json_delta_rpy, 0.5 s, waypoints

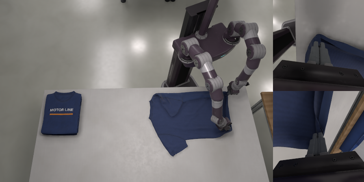R 603 -85 76, 29 54 -79, -11 84 53, 3. L 366 83 81, -7 3 -100, 91 -40 -8, 6. Base. Camera 772 -895 1732, -40 17 -90, 41 91 -1

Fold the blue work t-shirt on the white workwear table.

{"right": {"position": {"x": 9.6, "y": 7.2, "z": 11.2}, "rotation": {"roll": 5.2, "pitch": 11.2, "yaw": -17.2}}, "left": {"position": {"x": -17.8, "y": 7.2, "z": 10.5}, "rotation": {"roll": -0.5, "pitch": -1.3, "yaw": 0.0}, "grip": 0.00}}
